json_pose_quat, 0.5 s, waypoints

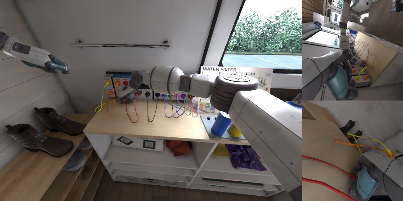R 870 182 0, 26 0 -97, -2 100 0, 0, tips 24 43 132, 27 74 133, 9 54 81. L 744 437 282, 65 -5 -76, 8 100 0, 13, tips 24 -35 133, 26 -82 135, 9 -54 93. Base. Head 0 35. Camera 262 0 455, 81 0 -58, 0 -100 0
{"right": {"position": [0.870, 0.182, 0.000], "rotation": [0.132, -0.013, 0.991, 0.000], "gripper": 0.000, "thumb": [0.024, 0.043, 0.132], "index": [0.027, 0.074, 0.133], "middle": [0.009, 0.054, 0.081]}, "left": {"position": [0.744, 0.437, 0.282], "rotation": [0.346, 0.038, 0.937, -0.013], "gripper": 0.013, "thumb": [0.024, -0.035, 0.133], "index": [0.026, -0.082, 0.135], "middle": [0.009, -0.054, 0.093]}, "base": [0.000, 0.000, 0.000], "head": [-0.002, 0.619]}

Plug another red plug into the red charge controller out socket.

{"right": {"position": [0.875, 0.179, -0.002], "rotation": [0.307, -0.011, 0.952, -0.001], "thumb": [0.024, 0.046, 0.131], "index": [0.027, 0.071, 0.133], "middle": [0.009, 0.054, 0.079]}, "left": {"position": [0.745, 0.437, 0.281], "rotation": [0.343, 0.038, 0.938, -0.012], "thumb": [0.025, -0.035, 0.133], "middle": [0.009, -0.054, 0.092]}}
